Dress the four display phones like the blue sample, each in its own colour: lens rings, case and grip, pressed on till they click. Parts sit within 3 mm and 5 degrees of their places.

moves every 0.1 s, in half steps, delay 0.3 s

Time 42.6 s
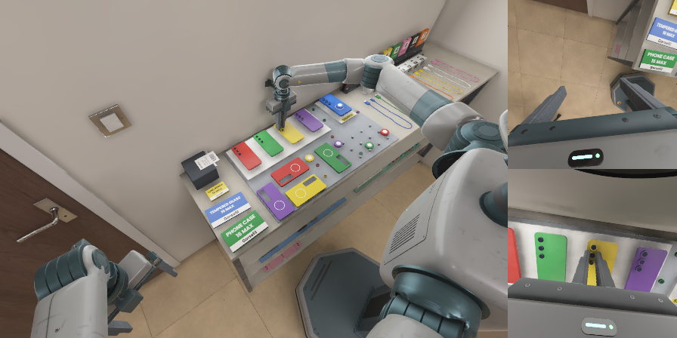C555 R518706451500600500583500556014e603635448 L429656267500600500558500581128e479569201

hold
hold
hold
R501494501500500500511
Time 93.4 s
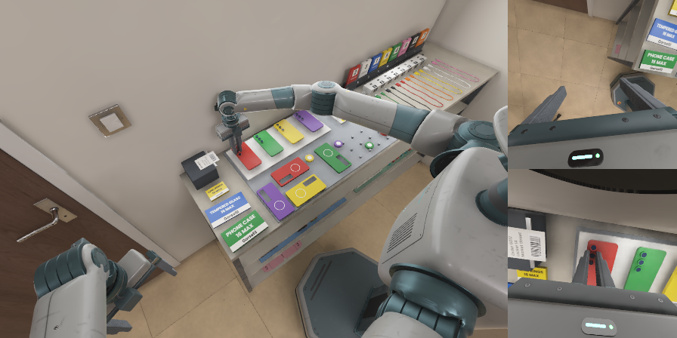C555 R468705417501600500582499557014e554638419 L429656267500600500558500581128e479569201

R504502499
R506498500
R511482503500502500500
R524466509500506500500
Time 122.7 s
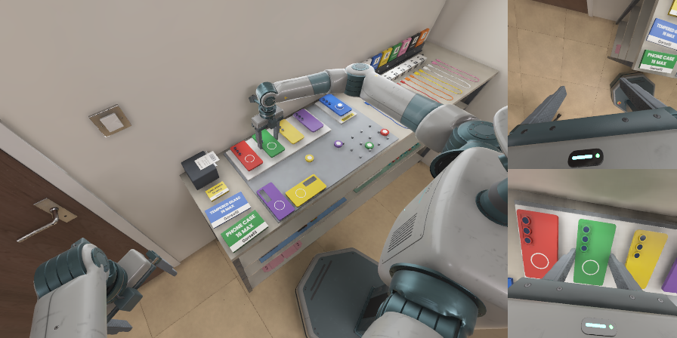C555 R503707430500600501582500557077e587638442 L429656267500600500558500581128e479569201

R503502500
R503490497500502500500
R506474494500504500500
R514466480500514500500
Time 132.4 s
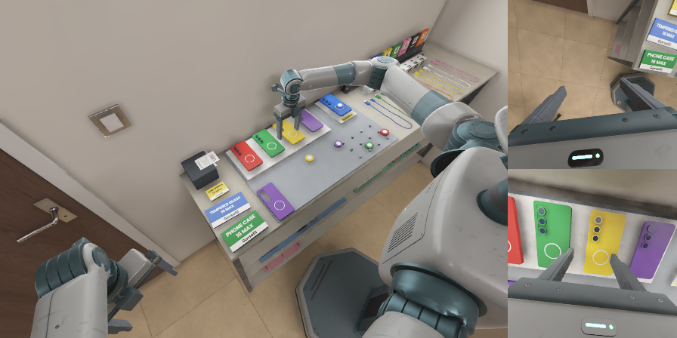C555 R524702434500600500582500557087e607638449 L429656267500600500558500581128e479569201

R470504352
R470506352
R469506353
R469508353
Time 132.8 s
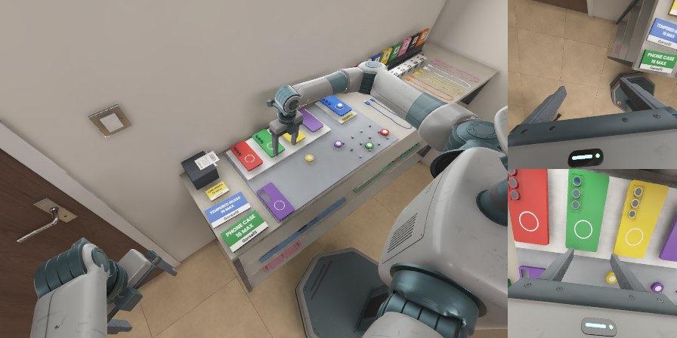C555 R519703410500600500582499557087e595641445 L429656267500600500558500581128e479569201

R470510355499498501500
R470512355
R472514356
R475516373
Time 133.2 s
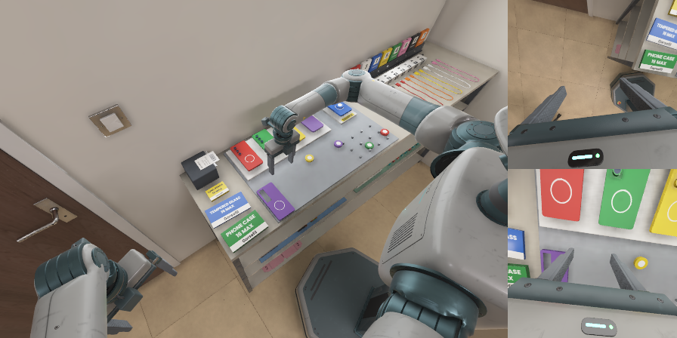C555 R514704387500600500582499557087e579644437 L429656267500600500558500581128e479569201

R481516401
R487514435
hold
R500502486
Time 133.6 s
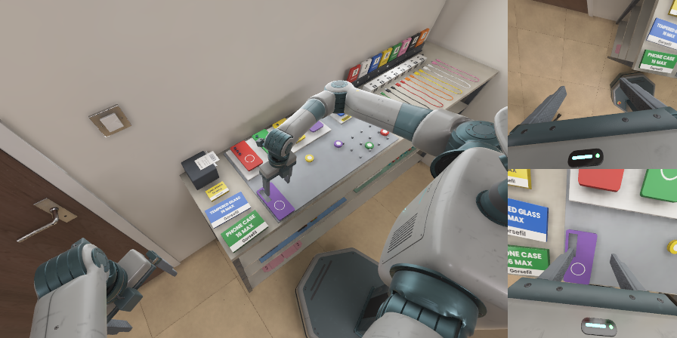C555 R509707365500600500582500557087e565648426 L429656267500600500558500581128e479569201

hold
hold
hold
R501514501
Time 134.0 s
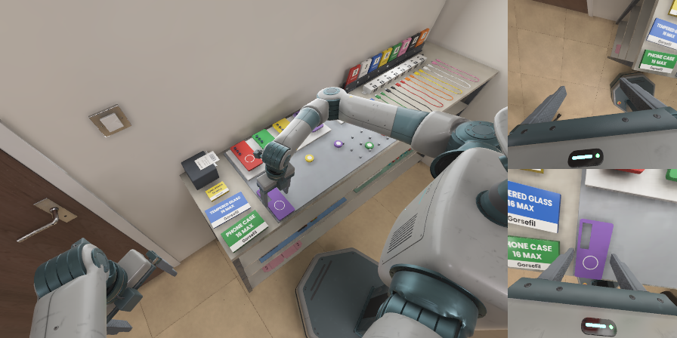C555 R508708359500600500582500557087e562649424 L429656267500600500558500581128e479569201

R501528501500502500500
R501536501
R501530501
R503518500
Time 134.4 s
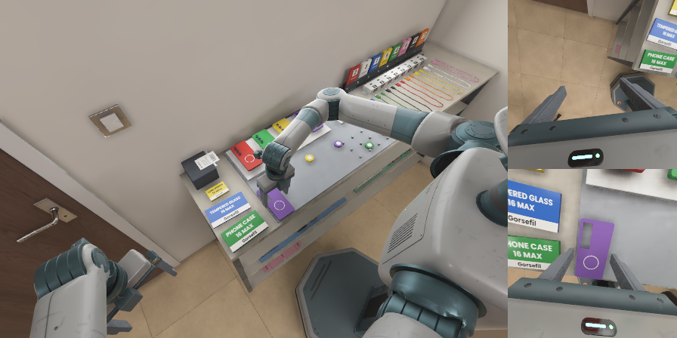C555 R507710359500600500582500557087e562650423 L429656267500600500558500581128e479569201

hold
hold
R503500500500500500480
hold
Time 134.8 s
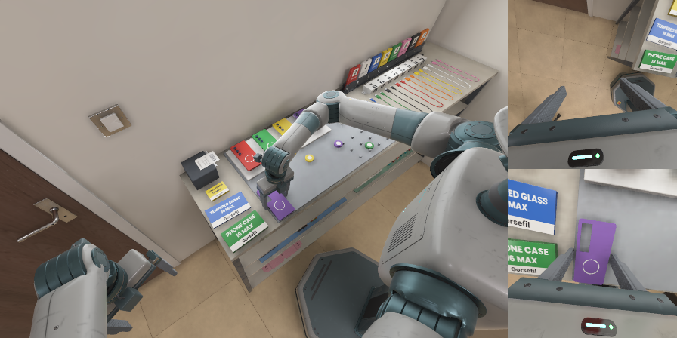C555 R507714359500600500582500557087e563652423 L429656267500600500558500581128e479569201

hold
hold
R503494503
R504478507
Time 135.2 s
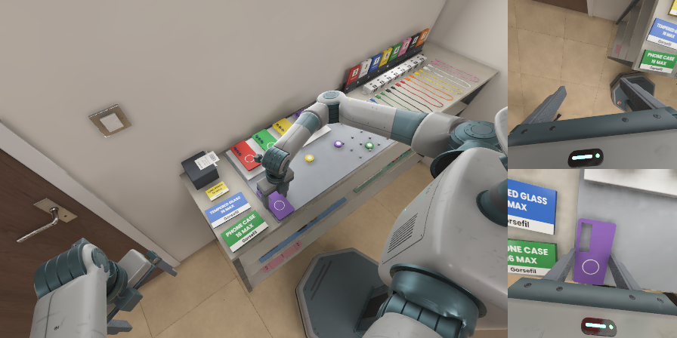C555 R507714359500600500582500557077e563652423 L429656267500600500558500581128e479569201

R510458518
R524448550
R541450587
R555462619
R560470633
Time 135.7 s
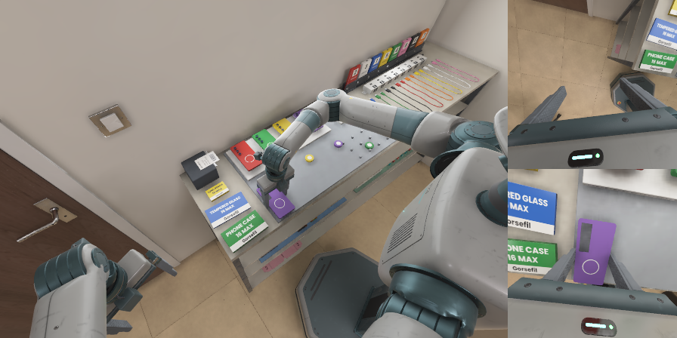C555 R508709361500600500582500557077e564649425 L429656267500600500558500581128e479569201

R562476637
R562480637
R562484637
R562486637
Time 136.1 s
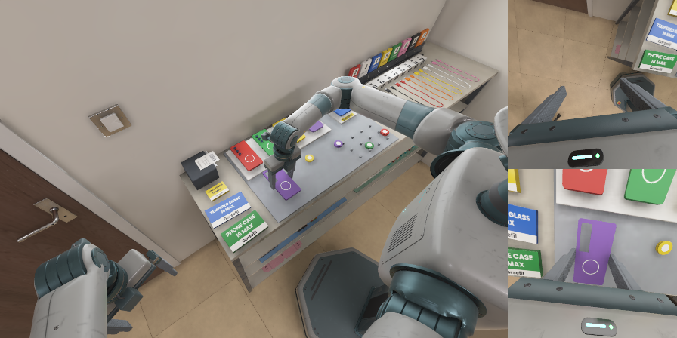C555 R517704381500600500582500557077e580645437 L429656268500600500558500581128e479569201

R563488639
R563490639
R563492639
R563494639
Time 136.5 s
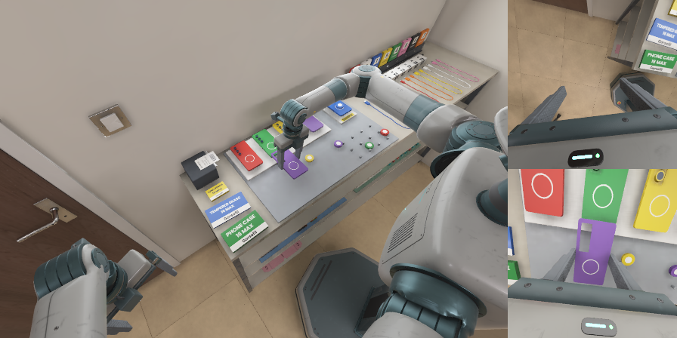C555 R526702403500600500582500557077e599641446 L429656267500600500558500581128e479569201

R563494639
R563496639
R563498639
R562498637
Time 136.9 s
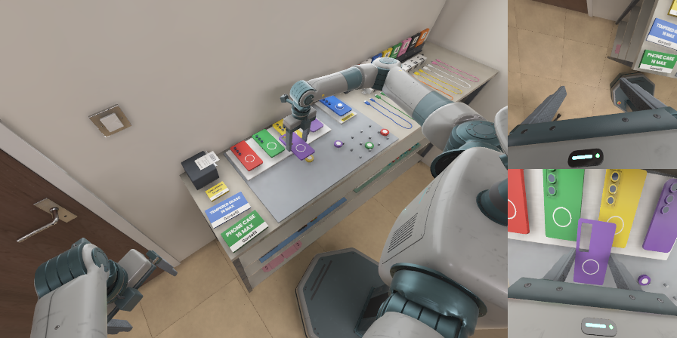C555 R535701422500600499582500557077e613639450 L429656267500600500558500581128e479569201

R562500637
R559502632
R550506609
R535508581
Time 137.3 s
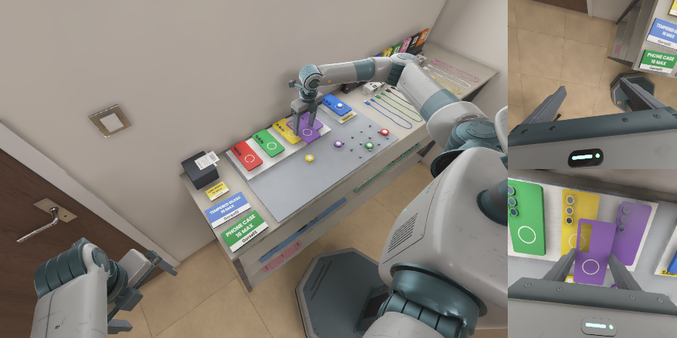C555 R544701445500600499582500557077e628637451 L429656268500600500558500581128e479569201

R522508546
R510504521
hold
hold
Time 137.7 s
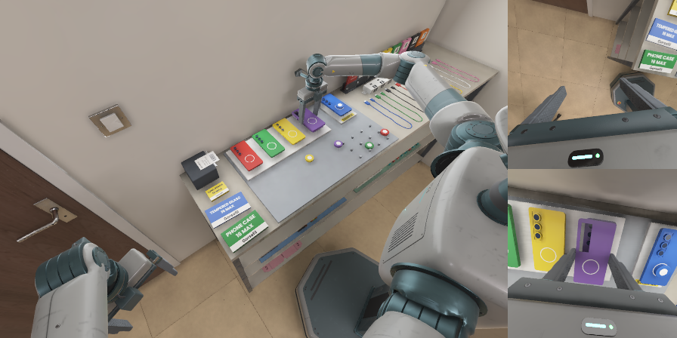C555 R552702462500600499582500557077e636635451 L429656268500600500558500581128e479569201

hold
R501508499
R501518499
R501526499
R501528499
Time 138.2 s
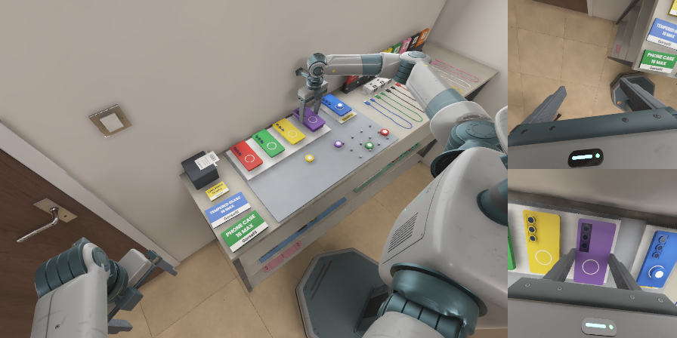C555 R552703464500600500582500557077e637636451 L429656268500600500558500581128e479569201

R501528499
R503530500
R501534499
R503544500
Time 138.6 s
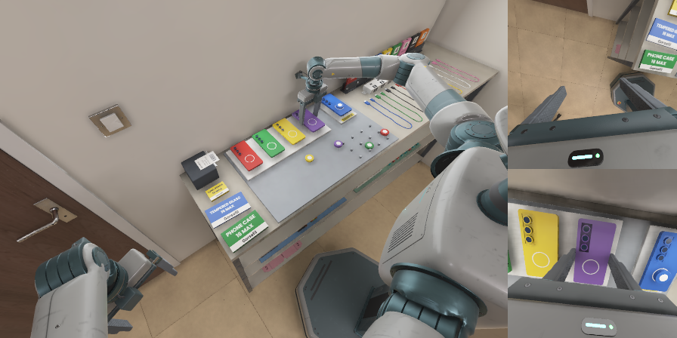C555 R552707463500600500582500557077e637637451 L429656268500600500558500581128e479569201

R503548500500500500500
R503544500
R503522500e500500500
R503498500
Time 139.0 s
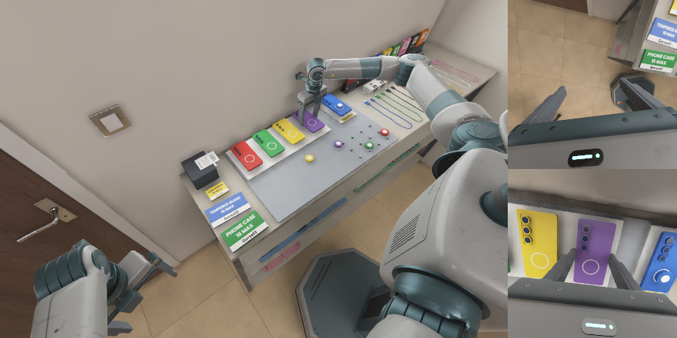C555 R552707463500600501583500556077e636638451 L429656267500600500558500581128e479569201

R503492500
hold
hold
hold
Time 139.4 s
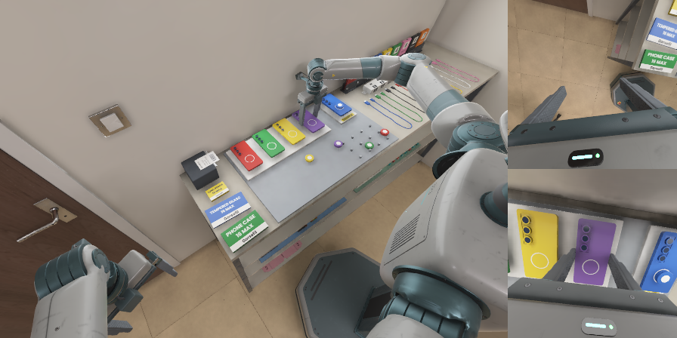C555 R552707463500600501582500557077e637637451 L429656268500600500558500581128e479569202

hold
hold
R503494500499500499510
R503496500
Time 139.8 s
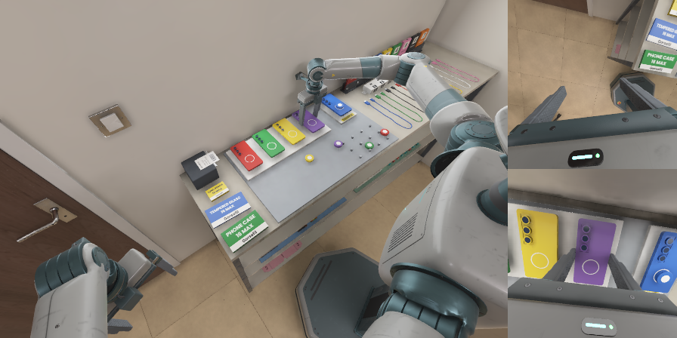C555 R552707463500600501582500557077e637637451 L429656268500600500558500581128e479569201

R501498499
R501500499
R504490496500498500500
R510474490500496500500
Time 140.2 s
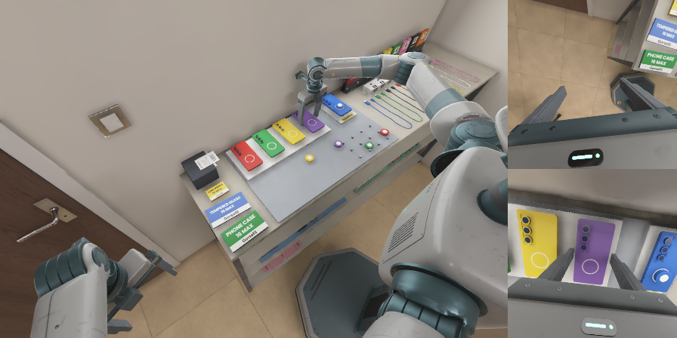C555 R552707464500600500583500556087e637636451 L429656268500600500558500581128e479569201

R525464471500486500500
R549470447500472500500
R571484424500462500500
R582496409499454501500
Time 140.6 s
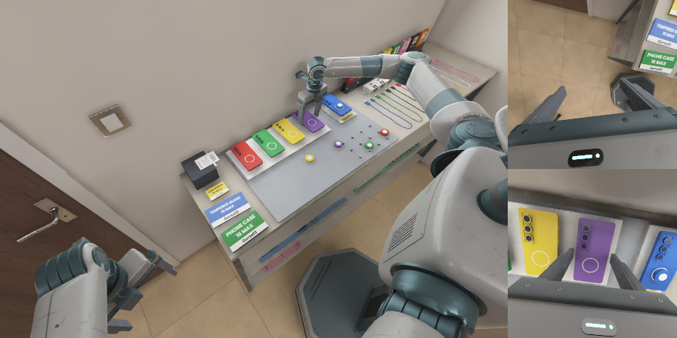C555 R553705463500600500582500558087e637636451 L429656268500600500558500581128e479569201

R586504405499452501500
R586508402497452500500
R586512402499452499481
R586516402499452499500
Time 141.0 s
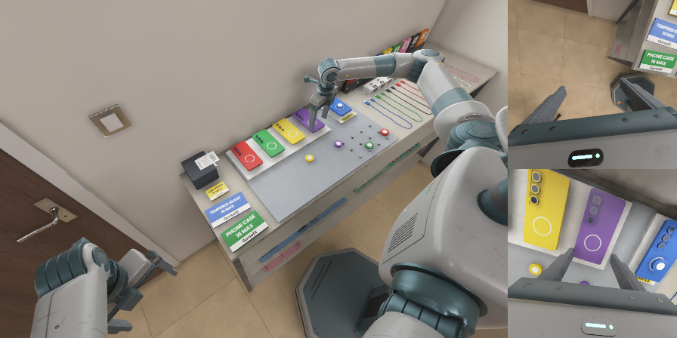C555 R563703452500600501568500573087e647634450 L429656268500600500558500581128e479569201

R578520414499456499464
R562522432499466499500
R540518455499478499500
R521512476
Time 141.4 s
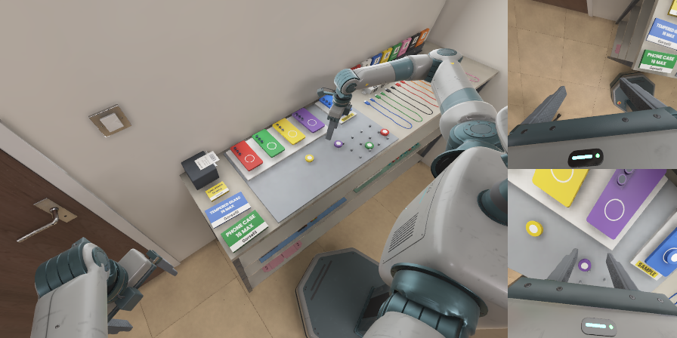C555 R576705436500600501547500588053e660632448 L429656268500600500558500581128e479569201

hold
hold
hold
hold
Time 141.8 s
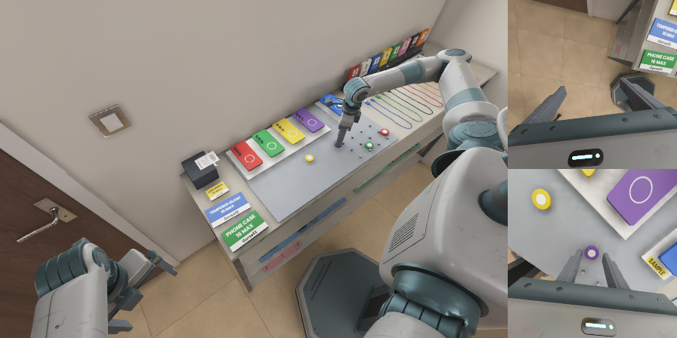C555 R583708429500600500535500594049e666632446 L429656268500600500558500581128e479569201

R503514497
R503528497
R503536497
R501532499
hold
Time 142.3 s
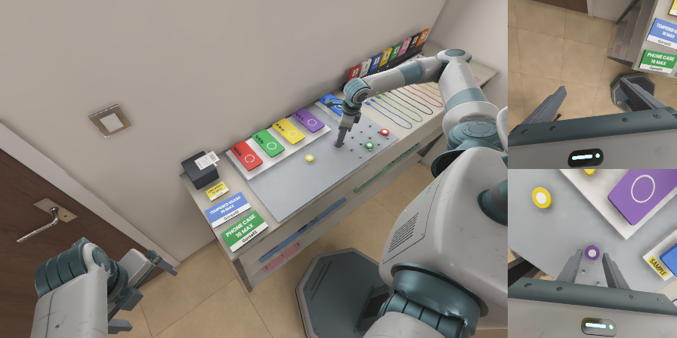C555 R583709429500600500535500594049e666632446 L429656268500600500558500581128e479569201

hold
R501502499
R501500499501500501476
hold
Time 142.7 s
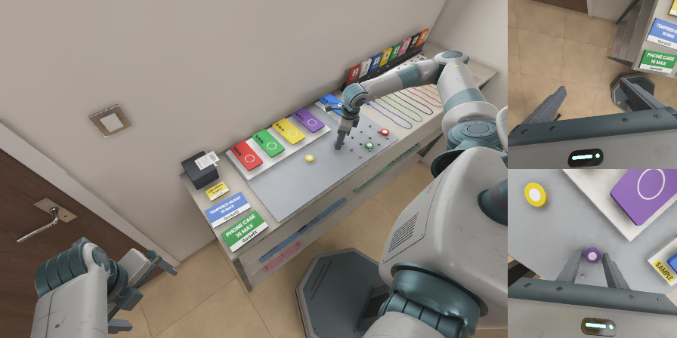C555 R583714429500600500535500594049e665634446 L429656268500600500558500581128e479569201

hold
hold
R501496499
R499478501
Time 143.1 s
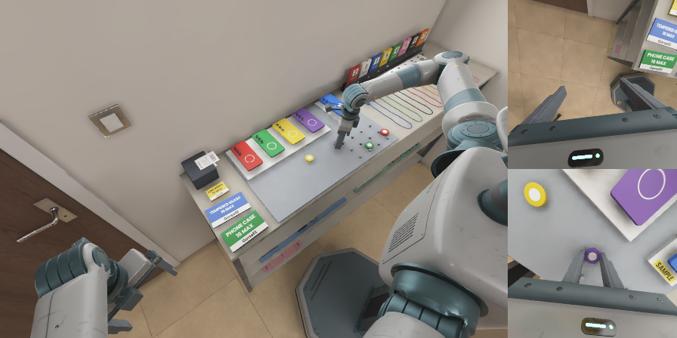C555 R583714429500600500535500594035e666634446 L429656268500600500558500581128e479569201

R492458509500506500500
R471446530499518501500
R453446552499532499500
R436454569499542499500
R428464578500548500500
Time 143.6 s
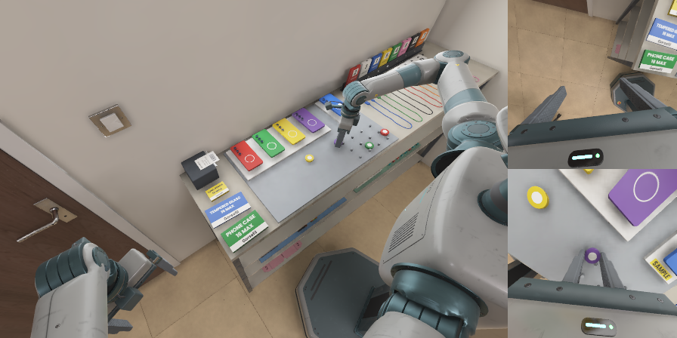C555 R582709430500600500538500593035e665633446 L429656268500600500558500581128e479569201

R427472579501550501500
R427478579501550501500e430506515
R428482578501548501500e425506514
R431488575501546501500e427504513
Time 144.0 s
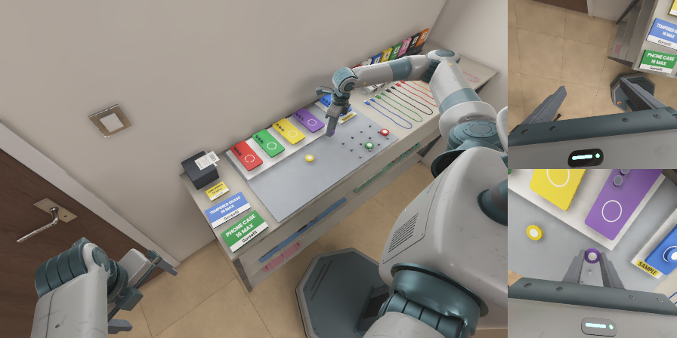C555 R572703440500600499556500583035e658633448 L429656268500600500558500581128e479569201

R443498562503538500500
R458504546503528500500
R476506527503518500500
hold
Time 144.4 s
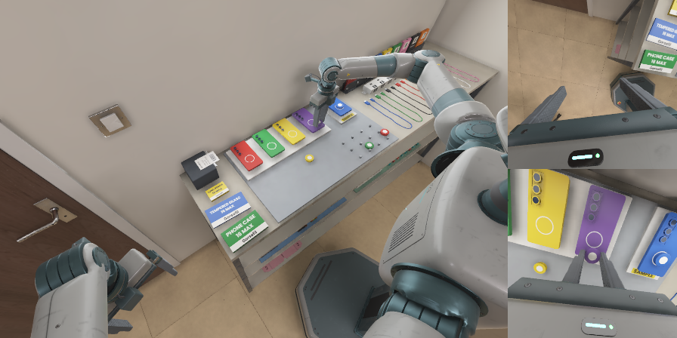C555 R560701453500600499576501565035e647634450 L429656268500600500558500581128e479569201

hold
hold
hold
hold
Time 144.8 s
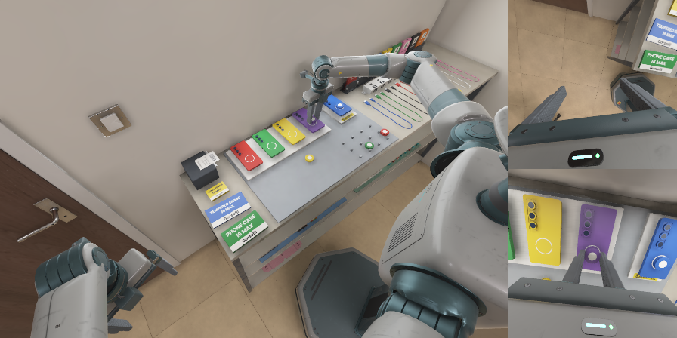C555 R556702458500600500582500557035e641635451 L429656268500600500558500581128e479569201

R501504499
R501510499
R501516499
R501520499
R501524499
R501526499
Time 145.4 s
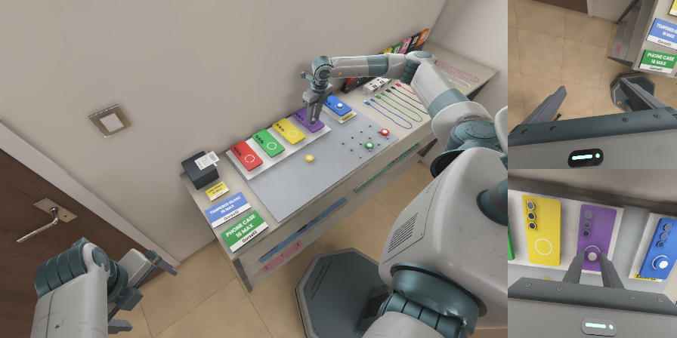C555 R556703458500600500582500557035e641636451 L429656268500600500558500581128e479569201

R501534499
R501544499
R501546499
R503542500
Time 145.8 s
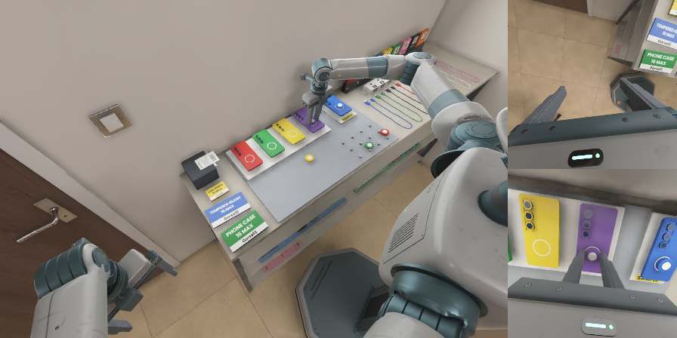C555 R556704458500600501583500556035e641636451 L429656267500600500558500581128e479569201

R503522500
R503500500
R503494500
hold
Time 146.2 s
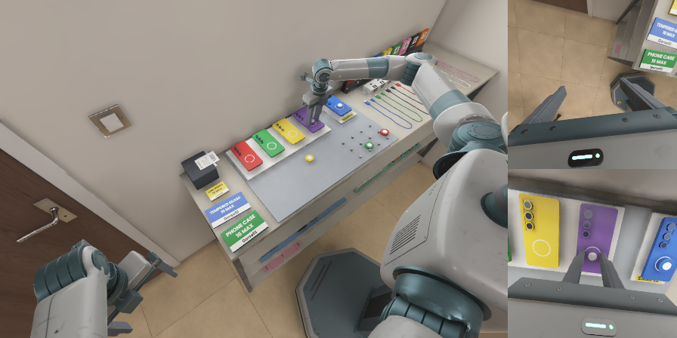C555 R556705458499600501583500556035e641637451 L429656267500600500558500581128e479569202

hold
hold
hold
hold
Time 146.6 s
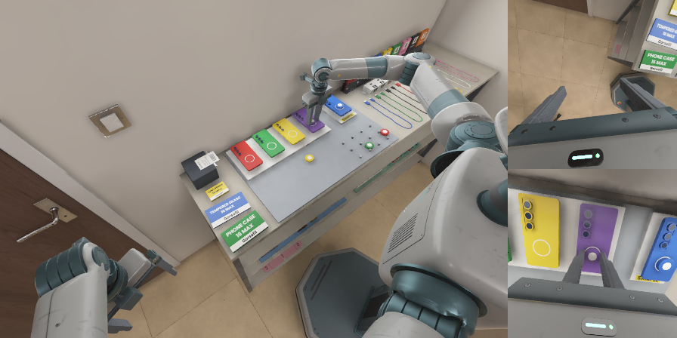C555 R556705458501600500582500557035e641637451 L429656268500600500558500581128e479569201

R501496499499500501512
hold
hold
hold
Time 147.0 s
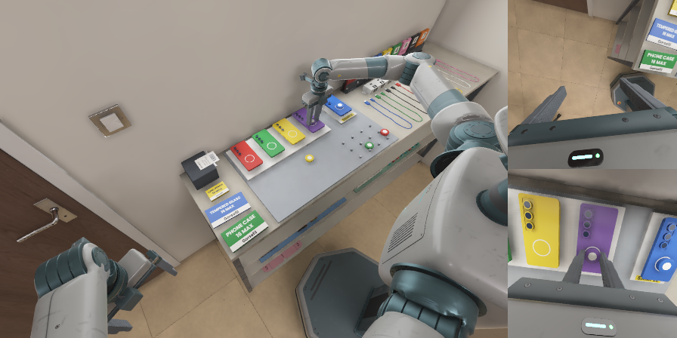C555 R556705458500600500582500557035e641637451 L429656268500600500558500581128e479569201

R501490496
R501474490
R495468465
R489476425
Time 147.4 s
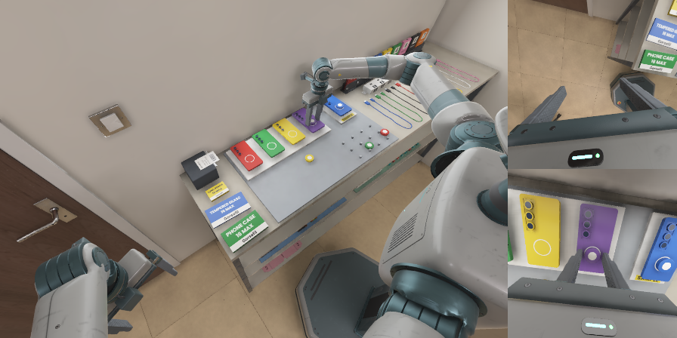C555 R556704458500600499583500556047e641636451 L429656268500600500558500581128e479569201

R482490391
R478502370
R476510363
R478516362
